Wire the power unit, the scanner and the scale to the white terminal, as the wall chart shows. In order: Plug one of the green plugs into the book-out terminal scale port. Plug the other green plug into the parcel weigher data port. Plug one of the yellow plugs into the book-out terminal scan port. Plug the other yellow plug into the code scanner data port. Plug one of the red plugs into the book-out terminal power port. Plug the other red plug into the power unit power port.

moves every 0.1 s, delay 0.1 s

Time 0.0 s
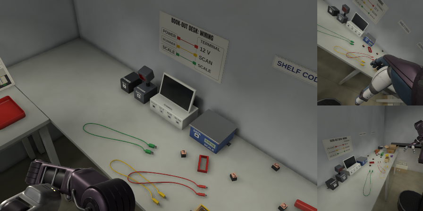C542 R443705377500600500581500559081t513490603i518589604m503590605r489590602l476588586e475636326

hold
R500499500
R500495500e500495500
R500490500e500489500
R499484501e500483501
R499480501e500480501
R500476500e500477499
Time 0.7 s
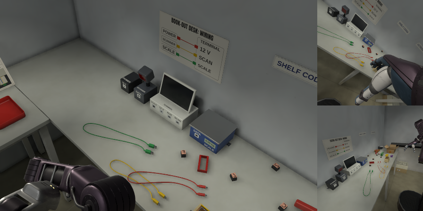C542 R443701377500600500581500559081t513490603i518589604m503590605r489590602l476588586e475632326

R500472500e501476497
R500472500e501477498
R499474500e500477499
R499477500e500477499
R499477500e499477499
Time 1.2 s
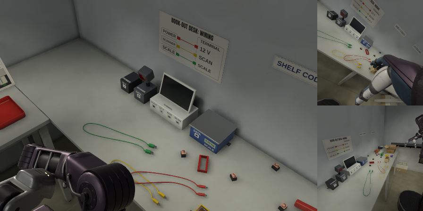C542 R443687377500600500581500559081t513490603i518589604m503590605r489590602l476588586e475618326

R499478500e499478500
R499477500e500478499
R499478500e500478500
R499477500e500477499
R499477500e500477499
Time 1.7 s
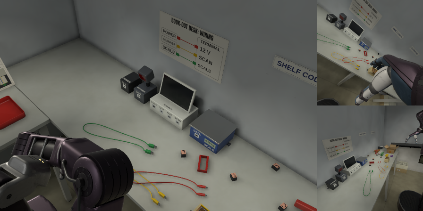C542 R443675377500600500581500559081t513490603i518589604m503590605r489590602l476588586e475607326

R499478500e500478499
R499477500e500478499
R499478500e500478500
R499477500e500478499
R499478500e500478499
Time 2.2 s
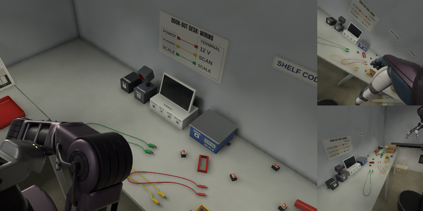C542 R443664377500600500581500559081t513490603i518589604m503590605r489590602l476588586e475596326

R499479500e499478499
R499479500e499478500
R499478500e500478500
R500500500e500497502
Re500509500
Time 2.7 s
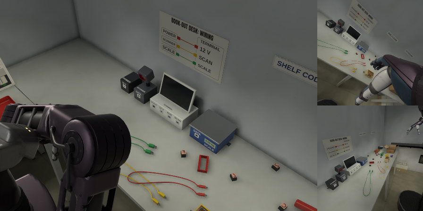C542 R443654377500600500581500559081t513490603i518589604m503590605r489590602l476588586e475587326

hold
hold
hold
hold
B502502502
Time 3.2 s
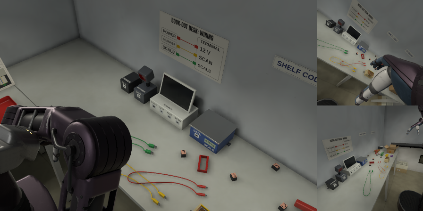C542 R443657377500600500581500559081t513490603i518589604m503590605r489590602l476588586e475589326

B506506507
B511513515
B517519523
B523526531
B528532537
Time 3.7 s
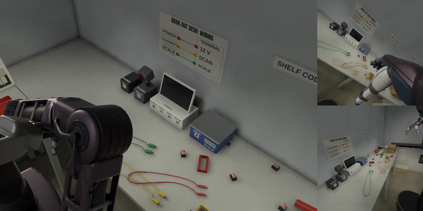C542 R440656388500600500577500564081t513490603i518589604m503590605r489590602l476588586e475589339

B533538544
B537543550
R499500502 B540547555
B543551558
B545554561
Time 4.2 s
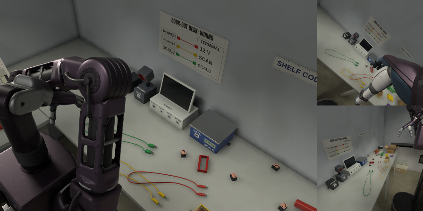C542 R429657416500600500566500575081t513490603i518589604m503590605r489590602l476588586e472589369

B546556563
B548558566
B547557566
B547556565
B546555563
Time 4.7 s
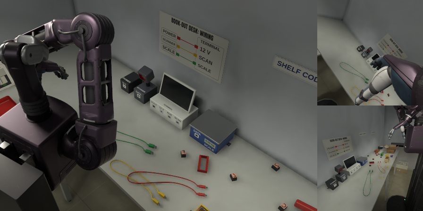C542 R405657454500600500547500588081t513490603i518589604m503590605r489590602l476588586e459589417

B544552560
B541549557
B538545552
B535541547
B531535541
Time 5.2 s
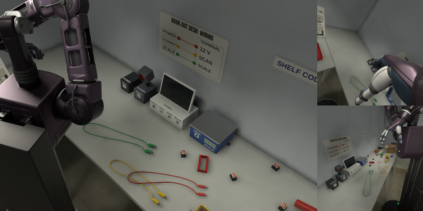C542 R377657482500600500528500596081t513490603i518589604m503590605r489590602l476588586e437589457

B526530534
B521524528
B515517520
B509509512
hold
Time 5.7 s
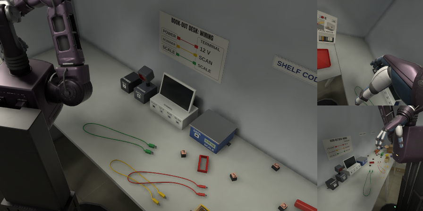C542 R360657494500600500518500598081t513490603i518589604m503590605r489590602l476588586e421589477

hold
hold
hold
hold
hold
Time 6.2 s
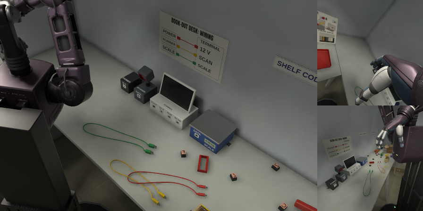C542 R361657493500600500518500598081t513490603i518589604m503590605r489590602l476588586e420589478

Rm500498500
Ri498500500m500483498r500489501l500497502
Ri496500500m500460486r500467495l501480506
Ri496500500m501452466r501448473l505453495
Ri497500500m502466461r502456458l506448471
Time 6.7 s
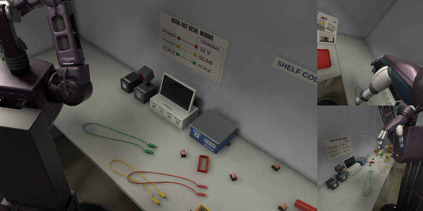C542 R361657493500600500518500598072t513490603i515589604m503560598r489567601l477576591e420589478

Rm502486471r502478460l504467461
Rl501491469
Rl500502488
R500500500t500502501i500498501r500500497l500501495
R503503501500503501500t500512501i500489501
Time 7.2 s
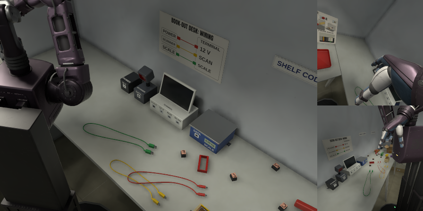C542 R361657493500600500518500598060t513490603i513589604m506537563r492534556l482533552e420589478

R508506502499508502500
R515511504499514504500t500513500i500487500e505497497
R520516506499518505500t500510500i500488500e506495493
R526520507499523506500t500512500i500487500e507496494
R530523508499527507500t500513500i500487500
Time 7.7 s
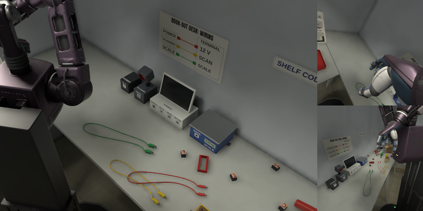C542 R367662495494600499538503593035t513506605i513571605m506537563r492534555l482533550e422588477

R533525509499529508500t500510500i500489500
R534527509499530508500t500509500i500495500e512507515
R535528509499530507500t500498500e515514525
R535529509500530506500t501512497i502485496m500500498r500500499l501500499e516517528
R535530508500530506500t500502499i500497499m499500500r500500501l501500500e511511517
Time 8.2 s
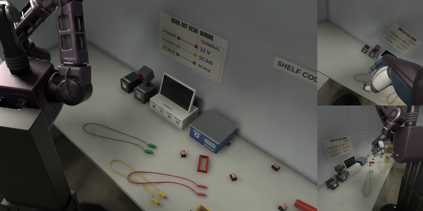C542 R384675499481598505578512562018t513517605i513559605m506537563r492534555l482533550e428591482

R536531507501530505500t501517496i501486496m500500498r500500499l500500499e507506509
R536531505501530504500t499498501i498507502m500500501r500500501l500500501e507507509
R537532504501531504500e508511513
R537533505501531504500e512516519
R538534505501531503500t500496501e520524526
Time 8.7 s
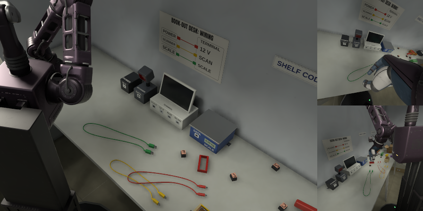C542 R403692503477596518597520514010t512523604i513556605m505537562r492534556l482533550e433596490

R538535504501530502500i500501500e530534530
R538535502501530502500e535539528
R538536500501530501500e539543524
R538537499501531500500e535539518
R539538498502531500500
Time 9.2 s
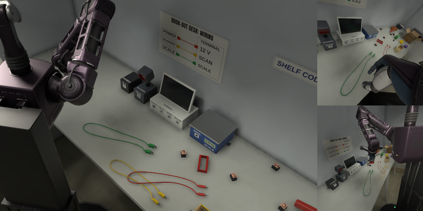C542 R423710504486595529589524463014t513521605i513557605m505537562r492534556l482533550e449613503

R538538497502531499500
R538537495501530498500e539541502
R538538494501531498500e542542497
R539538493501530498500e544543490
R539538491501530497500e540540486
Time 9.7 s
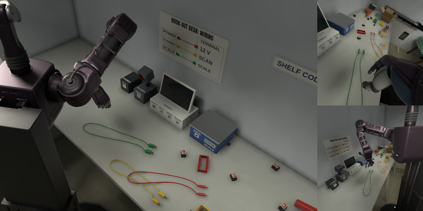C542 R444730502506594534557525422014t513521605i513557605m505537562r492534556l482533550e467633506

R538538489500530496500e536539483
R537537489500530495500e532538480
R538537487500530495500e533540474
R539536486500530494500
R538531484499529494500e529533467
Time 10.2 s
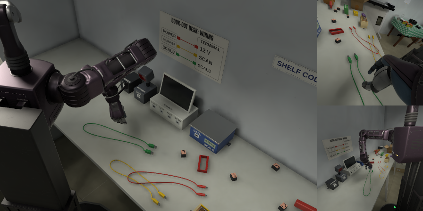C542 R466750496529593524510522403014t513521605i513557605m505537562r492534556l482533550e486653496

R537526484499529494500e528533462
R535523483499527494500e521525468
R530523485499523494500e511519479
R521521490499516495500e506518485
R512516494500510497500e503515490
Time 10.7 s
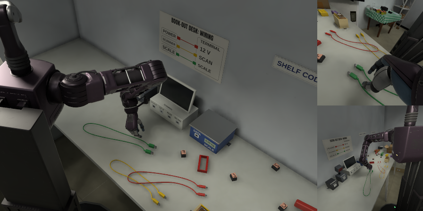C542 R484763488545589504468520408014t513521605i513557605m505537562r492534556l482533550e497668481

R507512496500506498500e501509495
R504508497500504499500e500506498
R501505498
hold
hold
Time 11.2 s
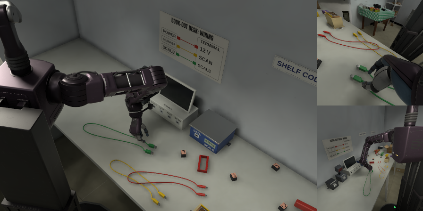C542 R487768486547588499460521411014t513521605i513557605m505537562r492534556l482533550e497673479

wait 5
R498499500
hold
hold
hold
R501504497503500498500t500506500i500495500
R502508495507500497500e505506488
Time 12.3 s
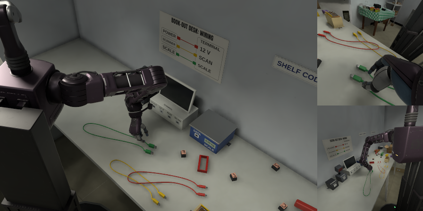C542 R487768486547588500461521411014t513521605i513557605m505537562r492534556l482533550e497673479

R503512492511499495500t500503500i500497500e507508483
R504513491514499494500t501511497i502490497m500500499r500500499l500500499e508508480
R503512492513499495500t500502500i500498500m499500500e506508483
R502510494510500497500t501509497i502491497m500500499r500500498e505508484
R501507496506500498500t499496501i499504501m500500501r500500501e503506489
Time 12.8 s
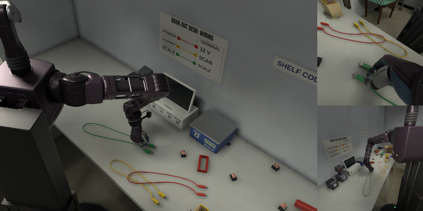C542 R489774483554582517464541416000t513530604i514549604m505537562r492534555l482533550e500676472

R500504498504499498500i499504501r500500501l500500501e502505491
R499502499502499499500
Rt500497501
hold
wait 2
R502502499
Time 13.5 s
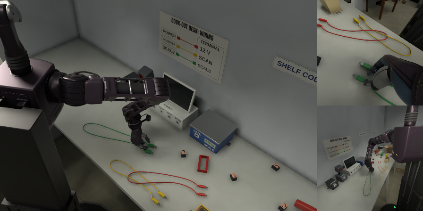C542 R490776482556580521465546418006t512526605i513552605m505537563r492534556l482533550e501679468

R505504498
R505505498e501505493
R503505498e501506492
R501504499501499499500
R500503500
